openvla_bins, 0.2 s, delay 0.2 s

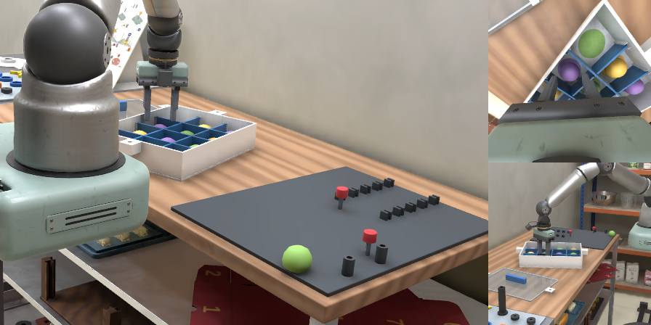R -193 -109 1681, -8 95 31, 96 -1 28, 48. Base. Camera 499, 8 -95 -31

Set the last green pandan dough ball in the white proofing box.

142 127 96 128 128 128 135 128 128 128
